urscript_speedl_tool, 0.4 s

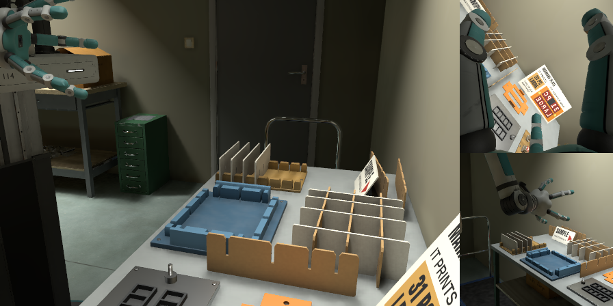R -264 12 683, 99 12 4, 4 4 -100, 158, tips 0 -90 147, 85 -28 147, 53 73 147, -53 73 147, -85 -28 147. Base. Camera 416, 0 28 96, 100 0 0

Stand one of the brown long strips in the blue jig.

speedl(in_tool([0.000, -0.003, 0.007, 0.00, 0.00, 0.00]), a=5)
rq_move(0)
set_thumb([0.000, 0.000, 0.000])
set_index([0.000, 0.000, 0.000])
set_middle([0.000, 0.000, 0.000])
set_ring([0.000, 0.000, 0.000])
set_little([0.000, 0.000, 0.000])
set_base([0.079, 0.208, 0.005])
